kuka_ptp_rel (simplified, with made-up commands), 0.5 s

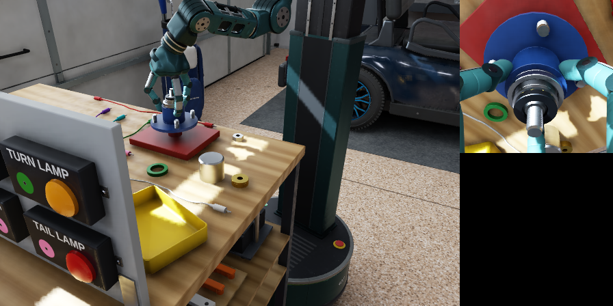R joints 3 12 92 -30 -77 -131, 490 -76 941, 0 0 -100, -61 79 0, 51, tips 0 -34 152, 29 17 151, -30 17 151. Torso joints 835. Base. Camera 1040 665 1308, -63 -61 -49, -70 72 0

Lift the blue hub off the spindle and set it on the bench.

PTP_REL {A1 -0.12, A2 -0.12, A3 1.05, A4 0.04, A5 -0.82, A6 -0.36}
GRIP(35.1)
SET_thumb({thumb_x 0.0, thumb_y 7.3, thumb_z -6.9})
SET_index({index_x -7.8, index_y -3.7, index_z -9.7})
SET_middle({middle_x 7.5, middle_y -4.2, middle_z -11.0})
